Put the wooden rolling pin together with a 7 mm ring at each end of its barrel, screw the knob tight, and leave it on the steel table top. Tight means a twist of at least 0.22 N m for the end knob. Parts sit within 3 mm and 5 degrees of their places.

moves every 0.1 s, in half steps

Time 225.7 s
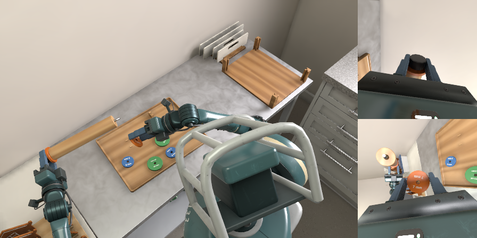C555 R453727394412547493542584535057e564741409 L379729378461507592476403497039e428745260

R493418517461528536500
R493424517465526533500
R495440513473520526500
R497460510480512517500
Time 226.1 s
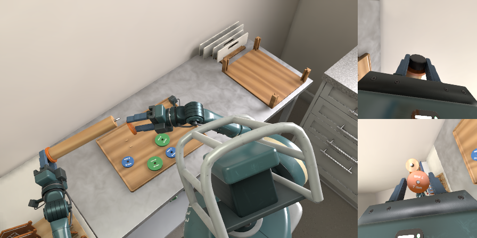C555 R452713397403525500525596508057e562748403 L379729378461507592476403497039e428745260

R497478505489506508500
R499492502498502504500
hold
hold
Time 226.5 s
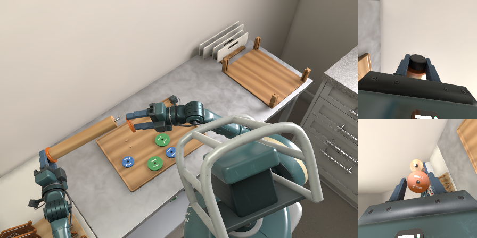C555 R452711398403523501523597505057e561749402 L380729378461507592476403497039e428745260

R493500519500500500500
R482502538
R478502547
R479502541
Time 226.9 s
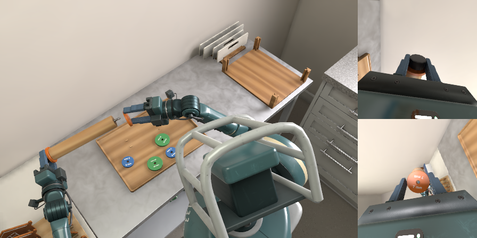C555 R448711406403523501523597505057e560747403 L379729378461507592476403497039e428745260

R481502524499500502500
R483504507
R484504496
R486502493
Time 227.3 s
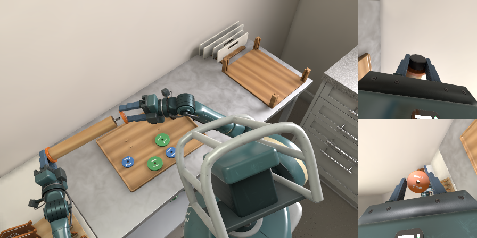C555 R444712407402522501522597504057e557747404 L379729378461507592476403497039e428745260

R488502494
R488504494
R486504493
R486504493
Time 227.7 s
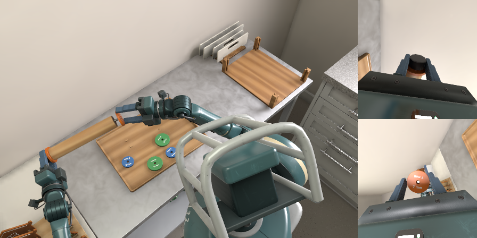C555 R441713406402522501522597504057e554747403 L380729378461507592476403497039e428744260

R486504493
R486504493
R488502494
R488502494
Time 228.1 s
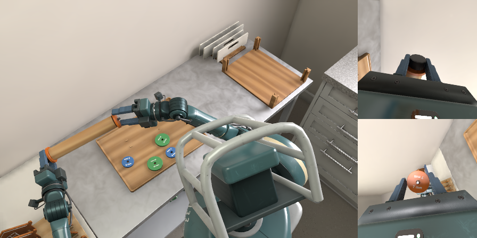C555 R438714404402522501522597504057e551748402 L380729378461507592476403497039e428744260

hold
R498500499
hold
hold
R501500498500500500512
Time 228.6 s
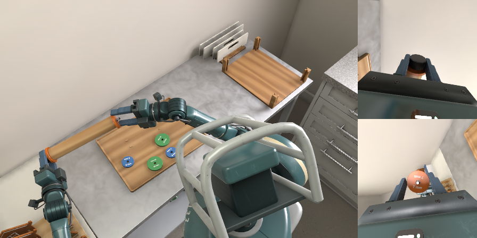C555 R437714404403522501522597504058e550748401 L379729378461507592476403497039e428744260

hold
R500500500
hold
R513496498
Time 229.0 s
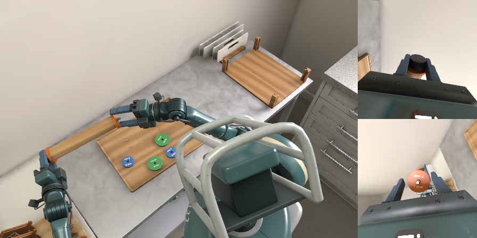C555 R437714404403522501522597504069e550748401 L380729378461507592476403497039e428745260

R536490496
R563494501505494496500
R581504508513484489500
R577522522522474484500
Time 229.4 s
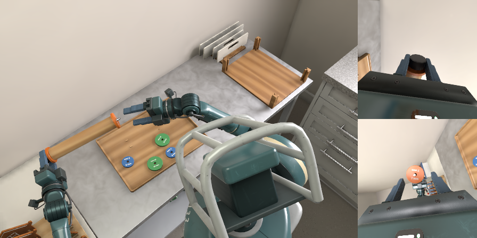C555 R451714405404528495527595512069e561746405 L380729378461507592476403497039e428745260

R552542534529464479500
R532554542533460476500
R528556546533458476500
R528554546531458475483
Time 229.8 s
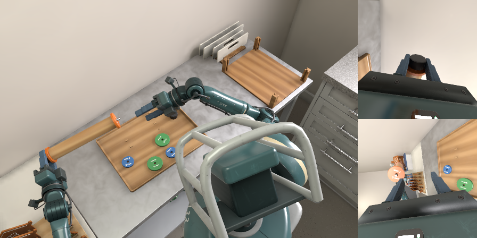C555 R459725414415547477535584543069e571735413 L379729378461507592476403497039e428745260

R530554547534456475500
R530556547534456475500
R531556548534458475500
R531556548534458475500
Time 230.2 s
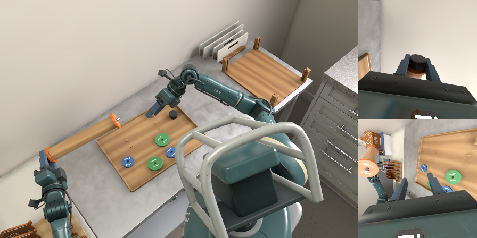C555 R465737425435568467530563571052e567729418 L379729378461507592476403497039e428745260

R532556551533458476500
R531556552533458476500
R530554554535460476500
R530554554535460476500
